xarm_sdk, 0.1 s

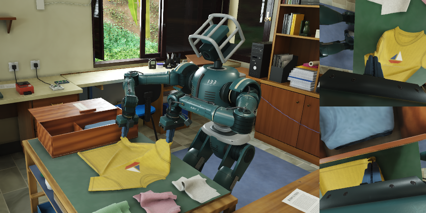R 460 -218 69, 3 -27 -96, -100 1 -4, 2. L 403 98 151, 0 -17 -99, 100 -1 0, 2. Base. Camera 1235 1148 764, -56 -76 -32, -81 58 3
right.set_servo_cartesian([459.7, -217.8, 69.2, -177.8, -15.7, -91.4])
right.set_gripper_position(17)
left.set_servo_cartesian([403.1, 98.2, 150.7, -179.9, 9.7, 89.4])
left.set_gripper_position(16)
base.move(0.0, 0.0, 0.0)

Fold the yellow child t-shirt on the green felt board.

right.set_servo_cartesian([456.9, -217.3, 66.2, -178.4, -15.6, -90.7])
right.set_gripper_position(11)
left.set_servo_cartesian([400.2, 98.7, 148.7, -179.9, 9.7, 89.4])
left.set_gripper_position(18)
base.move(0.2, 0.0, 0.0)
